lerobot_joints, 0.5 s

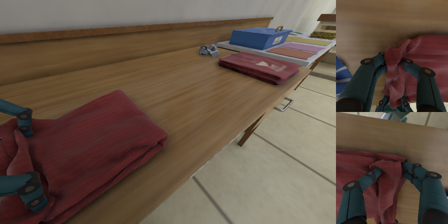R joints 95 -15 -87 78 -99 81 155, 203 223 830, 4 -6 -100, -73 68 -7, 48, tips 0 -33 145, 12 32 146, -12 32 147. L joints 49 87 -63 121 -100 65 -8, 343 347 839, 3 -6 -100, 58 -81 7, 4, tips 0 21 144, 12 -1 145, -12 0 145. Torso joints 487. Base. Head 0 42. Camera 192 0 1051, 74 0 -67, 0 -100 0
{"right_j1.pos": 94.8, "right_j2.pos": -14.8, "right_j3.pos": -87.5, "right_j4.pos": 77.5, "right_j5.pos": -99.2, "right_j6.pos": 81.2, "right_j7.pos": 155.4, "right_grip.pos": 38, "right_thumb_x.pos": 0.0, "right_thumb_y.pos": -33.0, "right_thumb_z.pos": 145.3, "right_index_x.pos": 11.5, "right_index_y.pos": 32.0, "right_index_z.pos": 146.5, "right_middle_x.pos": -11.5, "right_middle_y.pos": 32.3, "right_middle_z.pos": 146.7, "left_j1.pos": 48.8, "left_j2.pos": 87.4, "left_j3.pos": -63.0, "left_j4.pos": 120.8, "left_j5.pos": -99.6, "left_j6.pos": 64.9, "left_j7.pos": -7.6, "left_grip.pos": 3, "left_thumb_x.pos": 0.0, "left_thumb_y.pos": 20.6, "left_thumb_z.pos": 144.3, "left_index_x.pos": 11.5, "left_index_y.pos": -1.3, "left_index_z.pos": 145.4, "left_middle_x.pos": -11.5, "left_middle_y.pos": 0.0, "left_middle_z.pos": 145.4, "t1.pos": 486.9, "forward.pos": 0.0, "left.pos": 0.0, "turn_left.pos": 0.0, "pan.pos": 0.0, "tilt.pos": 42.0}

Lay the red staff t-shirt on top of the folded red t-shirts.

{"right_j1.pos": 94.2, "right_j2.pos": -15.1, "right_j3.pos": -88.5, "right_j4.pos": 76.6, "right_j5.pos": -99.4, "right_j6.pos": 80.8, "right_j7.pos": 154.5, "right_grip.pos": 38, "right_thumb_x.pos": 0.0, "right_thumb_y.pos": -33.2, "right_thumb_z.pos": 145.0, "right_index_x.pos": 11.5, "right_index_y.pos": 32.2, "right_index_z.pos": 146.4, "right_middle_x.pos": -11.5, "right_middle_y.pos": 32.5, "right_middle_z.pos": 146.5, "left_j1.pos": 48.8, "left_j2.pos": 87.5, "left_j3.pos": -63.0, "left_j4.pos": 120.8, "left_j5.pos": -99.6, "left_j6.pos": 64.8, "left_j7.pos": -7.6, "left_grip.pos": 0, "left_thumb_x.pos": 0.0, "left_thumb_y.pos": -4.1, "left_thumb_z.pos": 132.9, "left_index_x.pos": 11.5, "left_index_y.pos": 17.1, "left_index_z.pos": 134.5, "left_middle_x.pos": -11.5, "left_middle_y.pos": 18.1, "left_middle_z.pos": 135.1, "t1.pos": 486.7, "forward.pos": 0.0, "left.pos": 0.0, "turn_left.pos": 0.0, "pan.pos": 0.0, "tilt.pos": 42.0}
